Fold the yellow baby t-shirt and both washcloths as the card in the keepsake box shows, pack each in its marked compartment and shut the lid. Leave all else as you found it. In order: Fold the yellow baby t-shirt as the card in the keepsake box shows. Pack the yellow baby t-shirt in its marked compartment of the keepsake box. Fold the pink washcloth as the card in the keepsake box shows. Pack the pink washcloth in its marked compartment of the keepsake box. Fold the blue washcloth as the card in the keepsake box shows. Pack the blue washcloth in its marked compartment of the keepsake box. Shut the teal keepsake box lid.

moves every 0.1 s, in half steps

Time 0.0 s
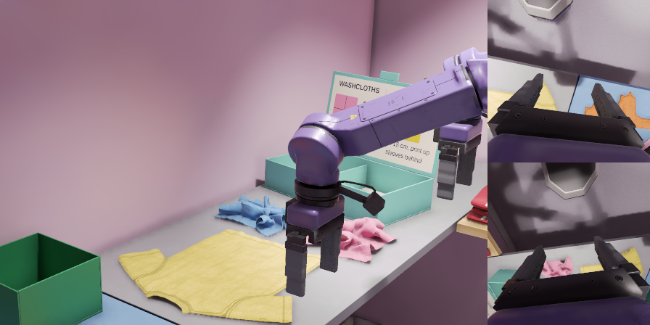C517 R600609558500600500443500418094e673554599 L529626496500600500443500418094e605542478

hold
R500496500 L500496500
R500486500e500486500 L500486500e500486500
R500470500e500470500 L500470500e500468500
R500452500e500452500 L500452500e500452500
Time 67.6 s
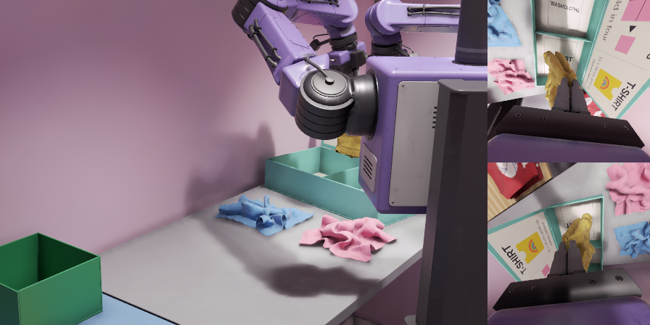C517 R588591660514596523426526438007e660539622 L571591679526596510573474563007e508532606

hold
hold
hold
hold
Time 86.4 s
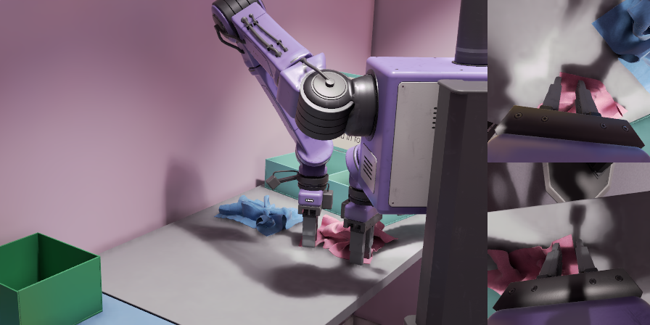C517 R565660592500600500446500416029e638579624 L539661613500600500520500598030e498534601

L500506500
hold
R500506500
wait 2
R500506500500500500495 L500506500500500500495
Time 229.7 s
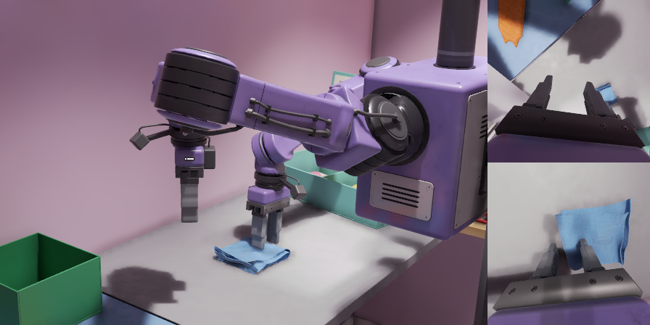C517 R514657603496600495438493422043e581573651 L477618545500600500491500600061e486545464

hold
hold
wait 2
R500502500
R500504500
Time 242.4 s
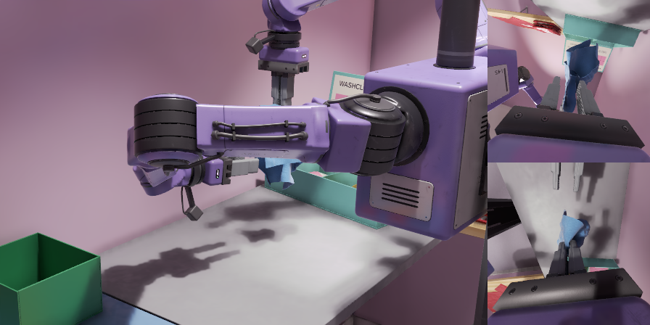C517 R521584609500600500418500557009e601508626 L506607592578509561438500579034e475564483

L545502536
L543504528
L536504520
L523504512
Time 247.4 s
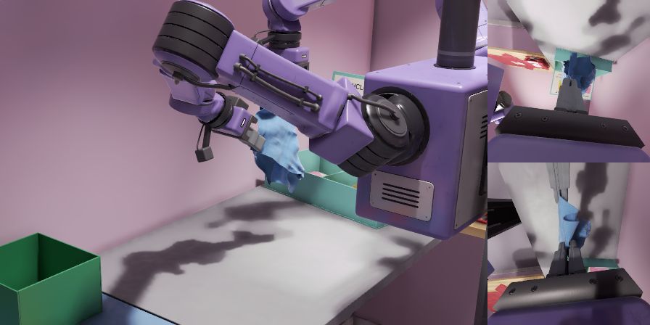C517 R521584609500600500418500557009e601508626 L509598592557559557429500570002e484532484

hold
hold
hold
hold
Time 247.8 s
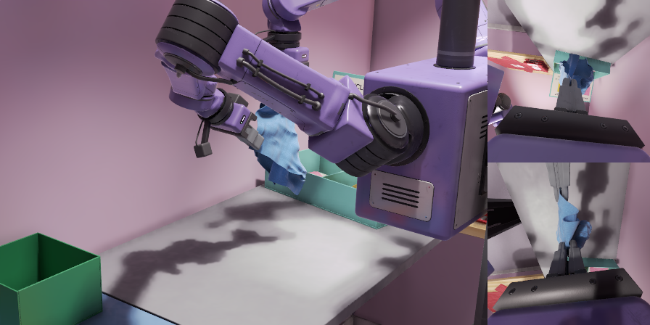C517 R521584609500600500418500557009e601508626 L508597592556561556429500570002e485531484

hold
hold
L502500499500498500500
hold
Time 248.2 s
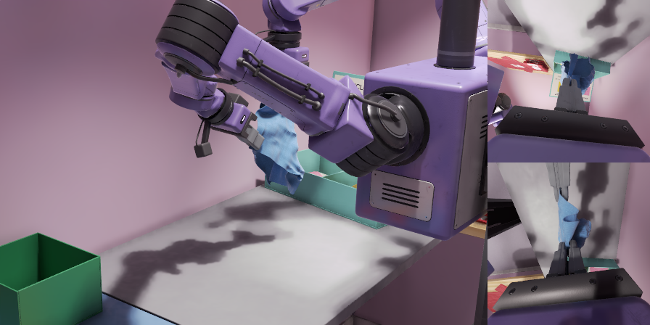C517 R521584609500600500418500557009e601508626 L509597592555561556429500570002e485531484

R500500500500500500526
hold
hold
hold
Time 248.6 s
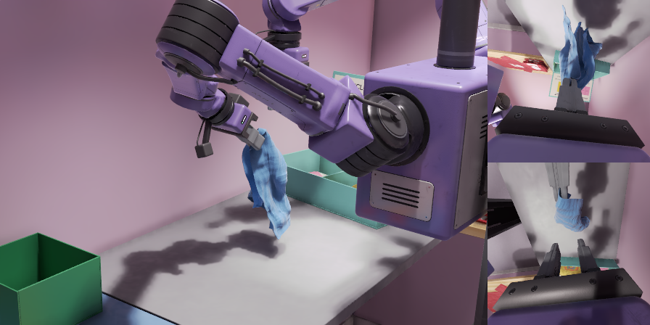C517 R521584609500600500418500557035e601508626 L509597592555561557428500570002e485531484

hold
hold
hold
hold
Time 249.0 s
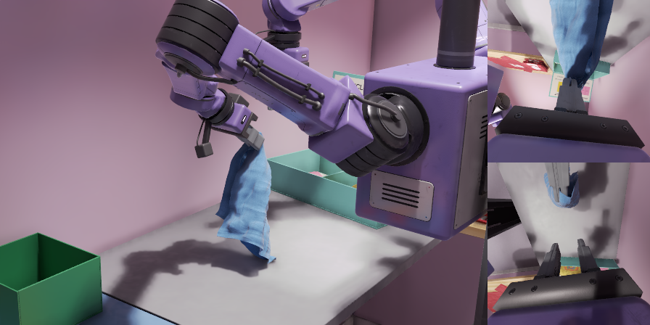C517 R521584609500600500418500557035e601508626 L509597592555561557428500570002e485531484

hold
hold
hold
hold
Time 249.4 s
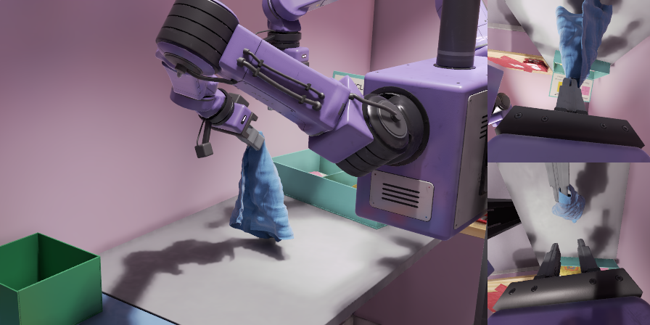C517 R521584609500600500418500557035e601508626 L509597592555561557428500570002e485531484

hold
hold
hold
hold
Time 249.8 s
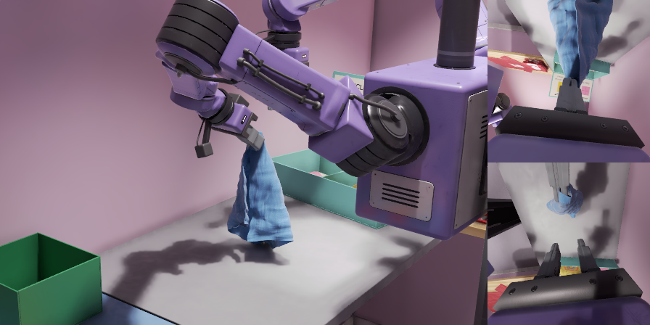C517 R521584609500600500418500557035e601508626 L509597592555561557428500570002e485531484

hold
hold
R507492508500492500500 L497490497495500504500
R514486517500482500500 L496480493490498509500
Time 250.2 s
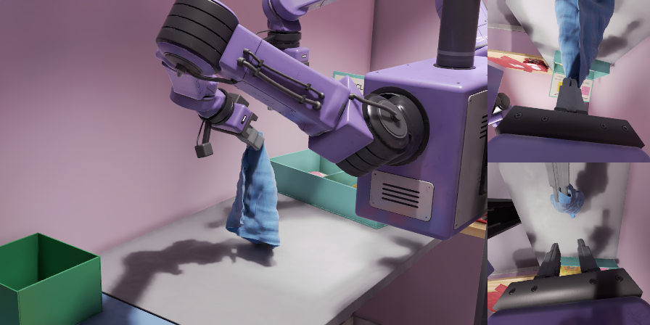C517 R521583609500600500417500556035e601508627 L509597592555562556428500570002e485530484

R522476531500470500500 L492466488484496516500
R529472539500462500500 L491458484479494519500
R532470542500456500500 L489454485476494523500
R530474541500454500500e538516540 L488454483474494523500
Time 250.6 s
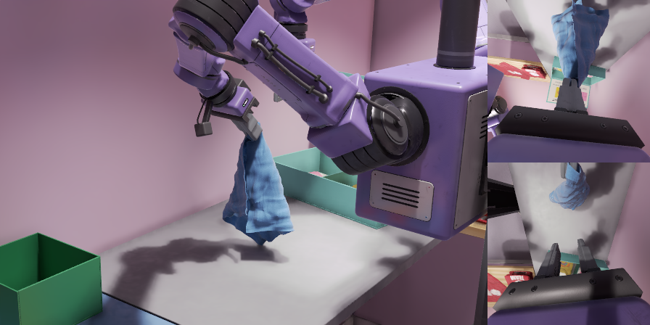C517 R525579615500600500408500539035e606509631 L507591590547572551426500568002e492521484

R527478538500452500500e534518540 L489458485474494523500
R523484532500454500500e529520537 L489462487474492523500
R519490527502454499500e523518532 L493468490477492520500
R518496522503454501500 L496472493480494517500
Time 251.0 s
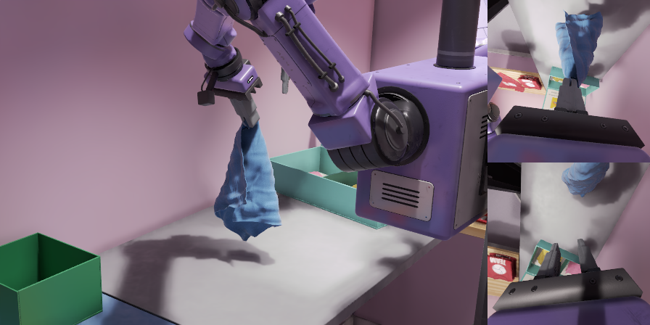C517 R529576621500600500401500513035e611512637 L505584587535584541424501565002e502511487

R514500518505454503500 L500474494485496513500
R512504517505454503500 L498476494487498511500e526482510
R512508517507454502500 L501478496489498510500e517488507
R511510515507454502500 L501480496488496508500e510492505
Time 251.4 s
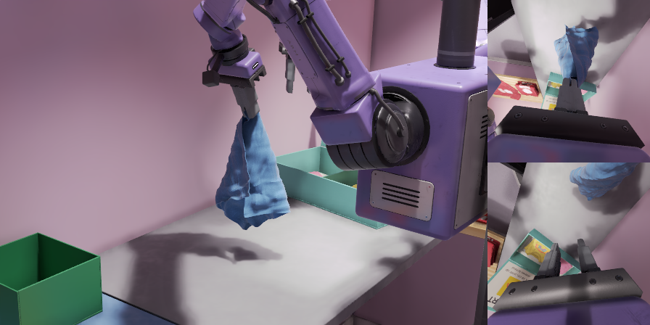C517 R531577624498600502401498487035e614515642 L505580586528590534422501563002e507507489

R513512515508454504500 L501482496490496507500e510494505
R513514513506454504500 L499482496490496507500e510494505
R513516513506454504500 L501482496490496507500e508494506
R510516511506454504500 L501482496490496507500e506494506
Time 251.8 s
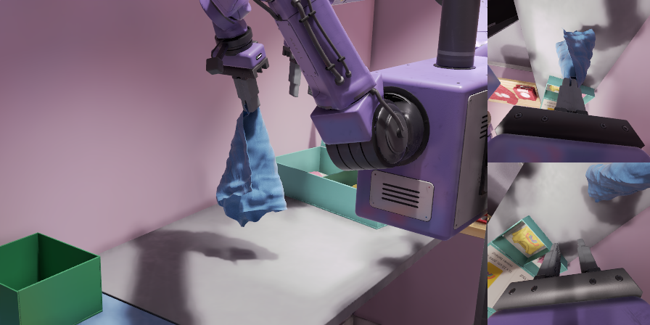C517 R533579626495600505408497461035e617519646 L505577585524593529421501561002e509506490

R509520510505454503500 L501484496490496509500e506496506
R509520510505454503500 L499486496490498509500e507496508
R509522508507454502500 L501486496490496507500e505496509
R509522508508454504500 L501486497488496508500e506496511
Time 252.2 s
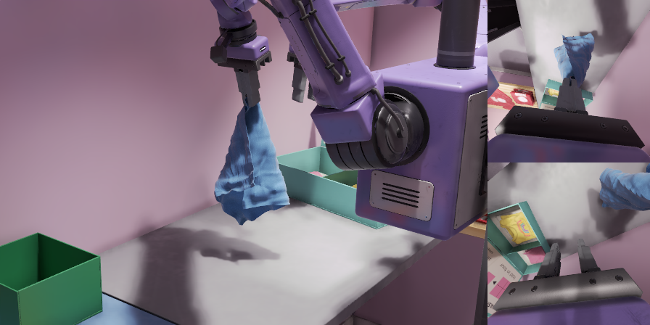C517 R535582628491599506422497438035e620523650 L505575585519595524420501560002e510505491

R508522506508454504500 L501488496488496508500e504496511
R508522504506454504500 L499488496490496507500e506498511
R505520503505454503500 L501486496490498507500e503498510
R504520501506454504500 L501486496490498507500e503498510
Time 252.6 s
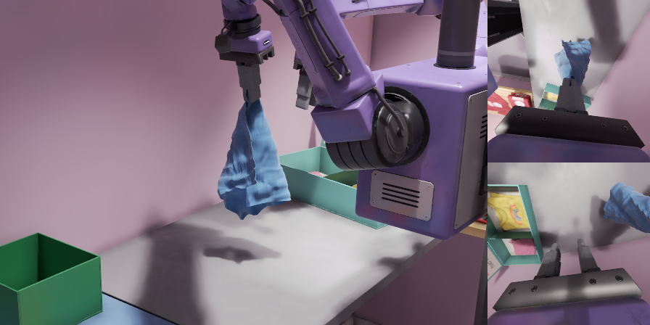C517 R536586629487599507441498419035e622528654 L505573584514597518419501558002e511505493

R501520497504456507500 L501486496490498507500e501498510
R499520498502456512500 L499488496492498507500e501498510
R497520497499458517500 L501488497492498507500e499500509
R497518497497460522500 L501488497494498506500e496502508
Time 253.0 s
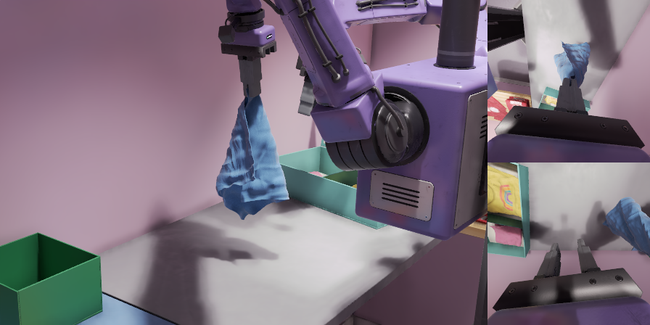C517 R536589629481598505461498408035e625534658 L505571584510599513418501557002e511504494

R496518495496462527500 L501486497494500506500e494502508
R496518493494462527500 L499486498493500504500e494502508
R495520491494462527500 L501486497493500504500e494502508
R495520491495462525500 L501488497493500504500e495504510
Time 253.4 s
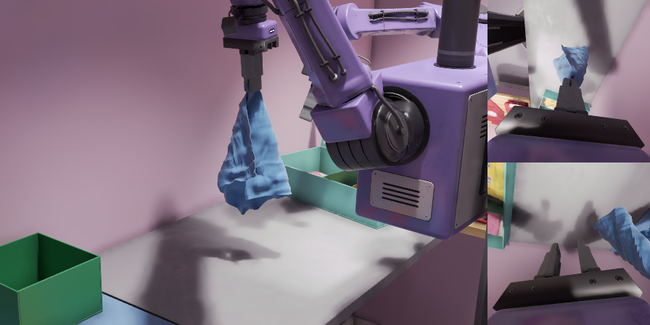C517 R535592627466594495486490401035e632543661 L505568583507599509418500557002e510505495

R498520492496462527500 L502488499493500504500e495504510
R498520492496462527500 L502488499493500504500e495504510
R497520490494462527500 L502488499493500504500e495502510
R497520490493462525500 L502488499493500504500e495502510
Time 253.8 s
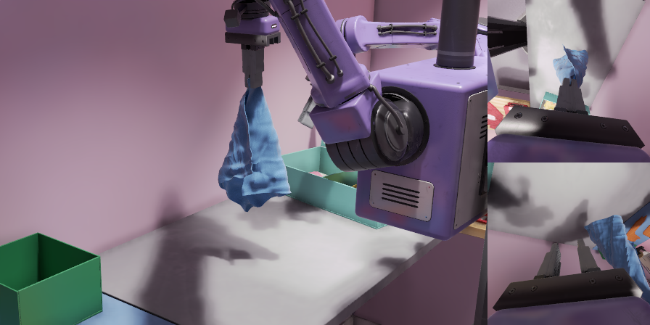C517 R535596626454587484510487401035e639552663 L506566583504600505418501557002e509505497

R496520489493462525500 L499490498493500504500e495502510
R496520489493460525500 L499490498493498504500e495502510
R496520487494460527500 L499490498494498506500e497502509
R496522487494462527500 L502490499494500506500e497502511
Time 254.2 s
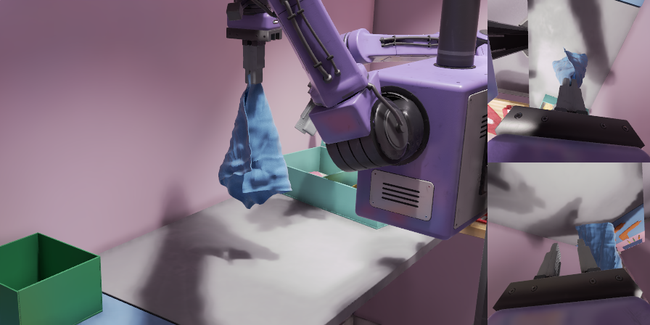C517 R534599624447579469534487407035e644558663 L505564583502600501418501557002e508506499

R498522486496462527500 L504490501493500504500e495504512
R498522486496462527500 L502490499493500504500e496504514
R497522484496462527500 L502490499493500504500e495504512
R495522485494462527500 L500490500493500504500e498502513
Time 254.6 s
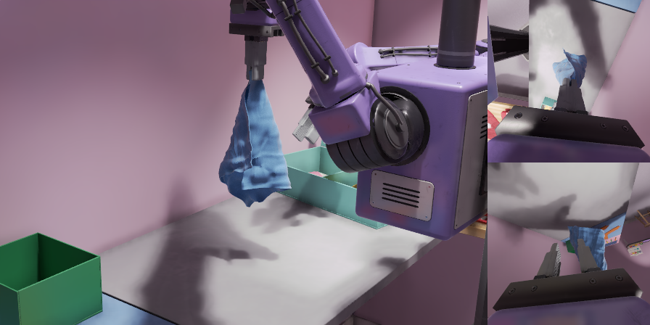C517 R534602622444571457553490416035e647563662 L506563583499600497418501557002e508506501

R496522482493460525500 L502492499493500504500e502500514
R496522482495462525500 L502492499493500504500
R497520484497468522500 L501494502495500504500
R496514489497476518500 L500494500497500503500
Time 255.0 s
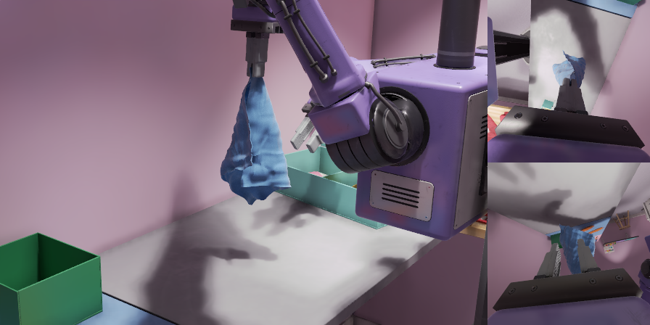C517 R533606619446561441572497431035e645567663 L506561583496600493418501557002e508506503

R498508492
R499504496499492504500
hold
L500500500
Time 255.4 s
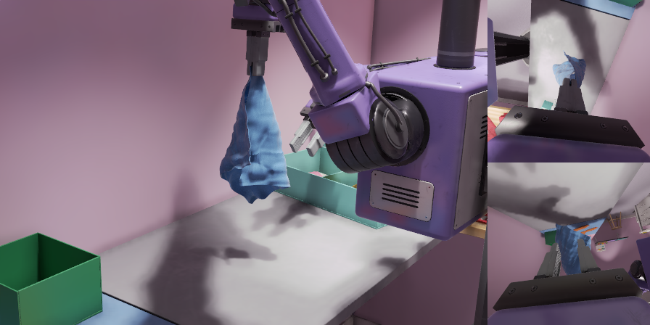C517 R533608618448558437577500436035e644568663 L506561583495600492418501557002e509506503

hold
hold
hold
hold
hold
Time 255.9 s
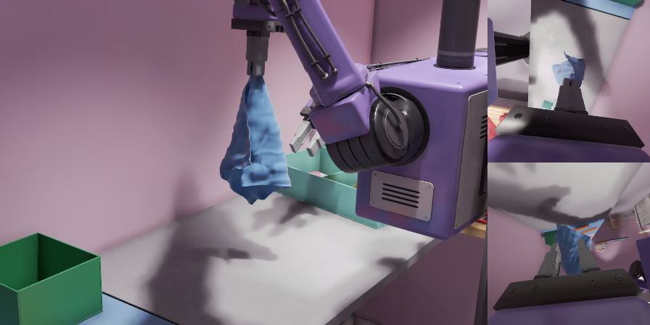C517 R533608618448558437577500436035e644568663 L506561583496600492418501557002e509506503

hold
hold
hold
hold
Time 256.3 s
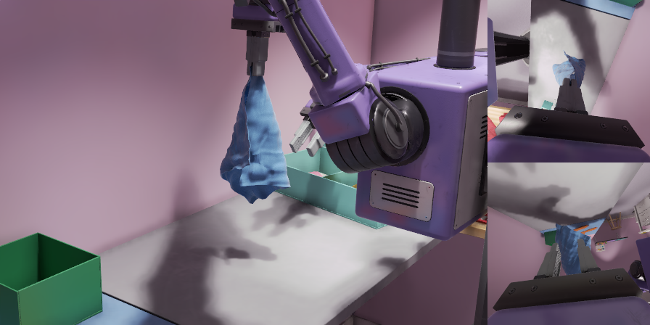C517 R533608618448558437577500436035e644568663 L506561583496600492418501557002e509506503

hold
hold
hold
Re498480501 Le498500501
Re496462499
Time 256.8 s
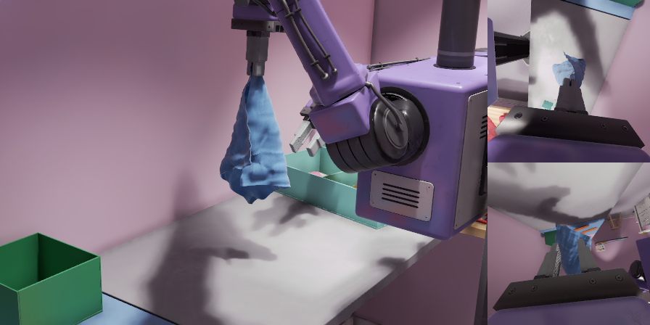C517 R533608618448558437577500436035e644567663 L506561583496600492418501557002e509506503

Re496450499
Re493448498
Re492442496
Re486438494
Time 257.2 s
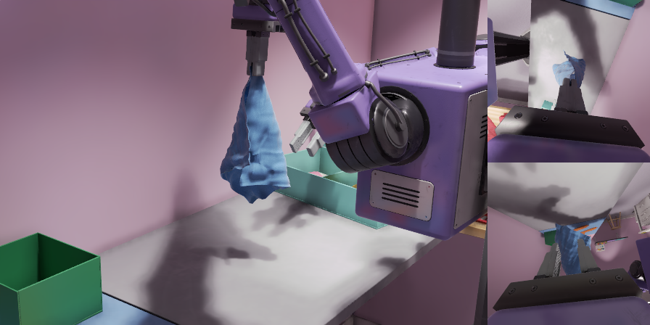C517 R533608618448558437577500436035e643559663 L506561583496600492418501557002e508506503

R500500500e482432491
Re482432489
Re479430486
Re475428483
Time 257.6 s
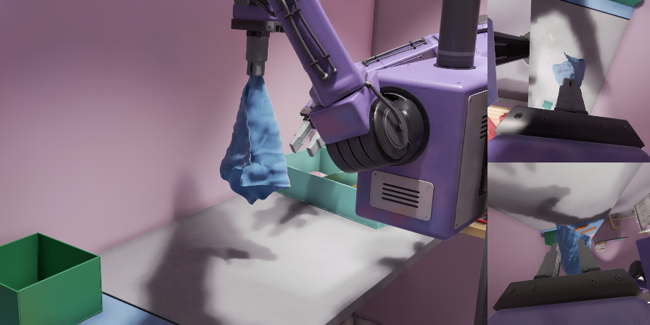C517 R533608618448558437577500436035e640548661 L506561583496600492418501557002e508506503

Re472426479
Re467426475
Re466428473
Re471444476
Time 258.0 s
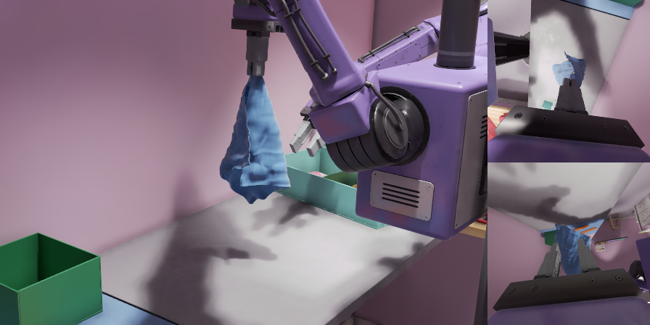C517 R533608618448558437577500436035e635536658 L506561583495600492418501557002e508506503

hold
hold
hold
hold
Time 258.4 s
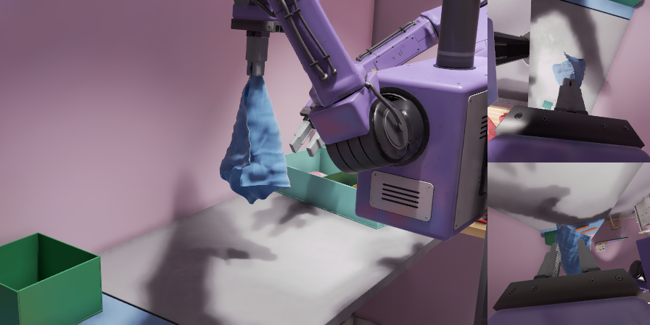C517 R533608618448558437577500436035e633532656 L506561583496600492418501557002e508506503

hold
hold
L499500498500508500500
R500500500498500501500 L499500498500516500500
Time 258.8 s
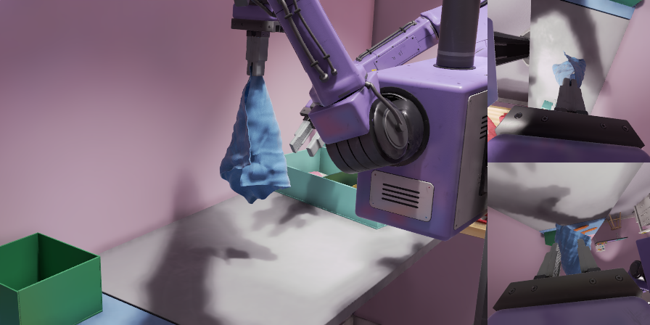C517 R533608618448558437577500436035e633532656 L506561583495600493418501558002e508506503

L499500498500528500500
L499500498500536500500
R500498500 L499500496500542500500
R500498500499500503500 L497500497501544497500
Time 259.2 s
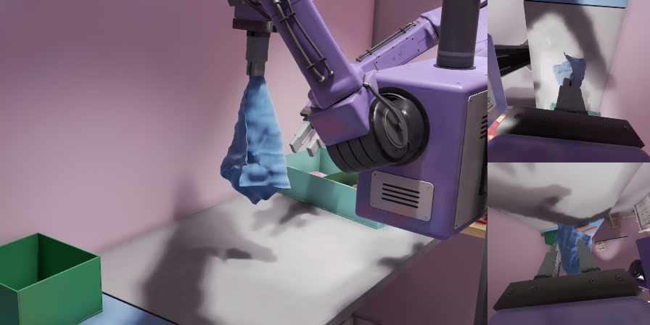C517 R533608618448557437577500436035e633532656 L506561583494600493430501572002e506507502

L497500497501546497500
L497500497501546497500
R499500498498500501500 L499500496500546500500
L499500496500546500500
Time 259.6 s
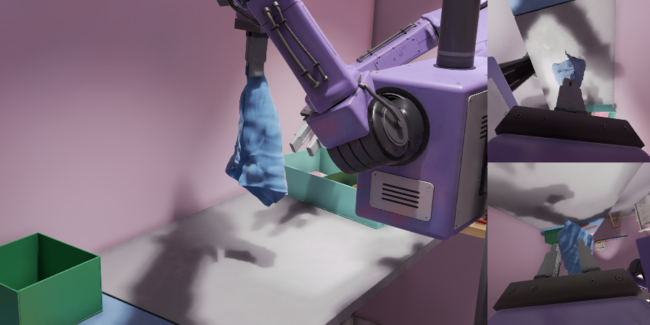C517 R533607618447556436577500436035e634533656 L505561582494600496451501587002e502510501

R499500498498500501500 L499498496500544500500e473520494
R500500500499500503500 L497500497502544499500
R500500500 L497500497502544499500
R500500500498500501500 L497500499501546497500
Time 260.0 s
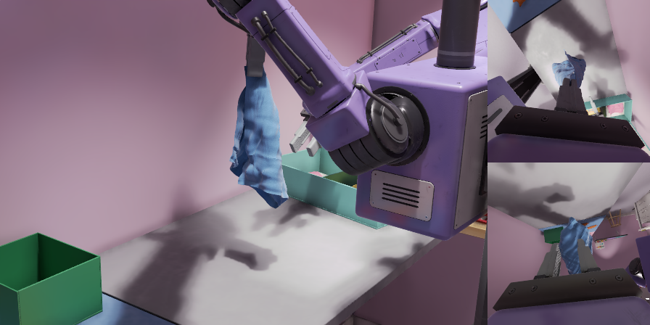C517 R533607618447555436577500436035e634534657 L505561582493600497472501596002e498513500

R500498500498500501500 L499500498499546498500
L499500498499546498500
R500500500499500503500 L499500496500544500500
R499500498 L499500498502544499500
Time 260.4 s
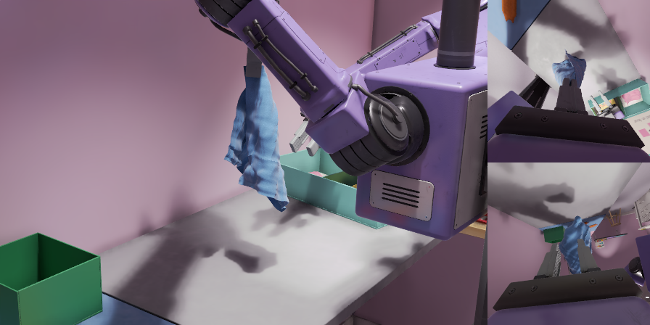C517 R533607618446554435577500436035e634534657 L505561581494600499498501600002e495516499

R499500498499500503500 L497498497502546499500
R499498498498500501500 L499500498501546497500
R499500498496498501500 L497500497499546498500
L499500498499544498500
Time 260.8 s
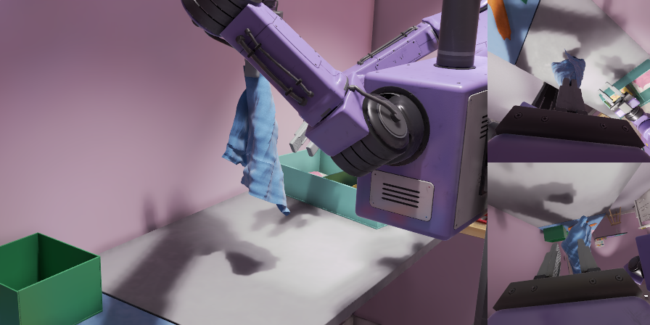C517 R533607618446553435577500436035e634535657 L505561581495600502527500596002e492519499

R499502498497498503500 L499500496497544499500e480522504
L499500498497544499500
R499500498497498503500 L499500496497546499500
R499500498 L497500497499546498500
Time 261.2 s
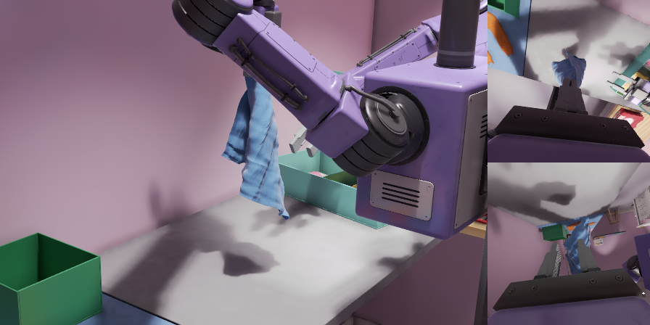C517 R532608617446551433578500437035e634537658 L504561580496600502551501586002e489523499

R499502496 L497500497499546498500
R499502496498498501500 L497500499499544498500
R498502494497498503500 L499500498497544499500
R499502496 L499500498497544499500
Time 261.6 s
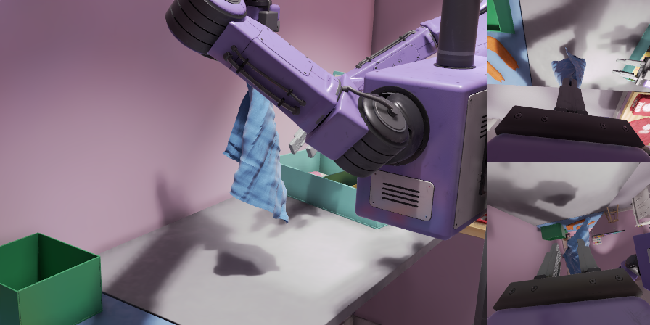C517 R532608617446550432578500438035e634538659 L504561580497600502571500570002e487526500

R499504496497498503500 L499500498497546499500
R499504496 L499500496499546498500
R497504497498498501500 L497500497499546498500
R496502495498498501500 L497500497499544498500e487522506
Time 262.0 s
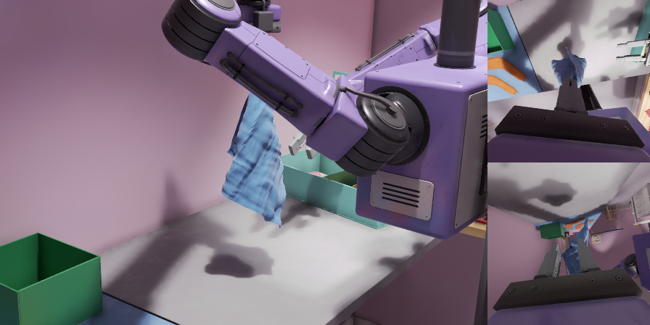C517 R532608616446548431579500439035e633539659 L504561580499600502587500549002e485528500

R496504495497498503500 L497500497498544501500
R499504496497498503500 L499500496498544501500
R499504498497498503500 L499500498497546499500
R499502496 L499498498499546498500
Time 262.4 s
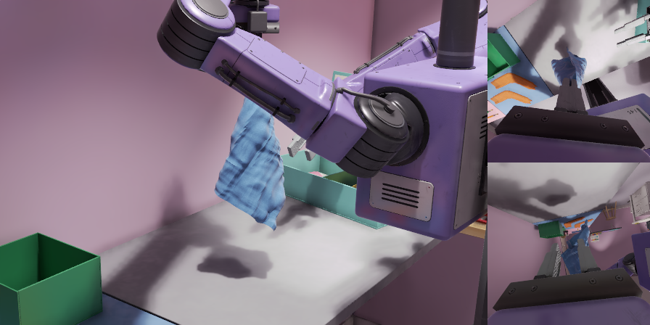C517 R531609616447546429580500440035e633541660 L503561579499600501597501525002e483531501

R499502496498498501500 L499500496499546498500
R497502497497498503500 L497500497500544500500
R497502497 L499500496500544500500
R497502497497498503500 L499500496500544500500
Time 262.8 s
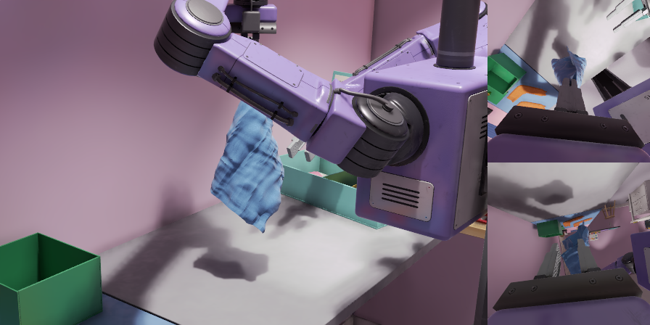C517 R531609615447544428580500441035e632542661 L503561579500600501600500499002e482534502

R499502496 L499500496500546500500e490520507
R499502496496498501500 L499500496500546500500
R497502497 L497500497500546500500
R497504497496498501500 L497500497498546501500
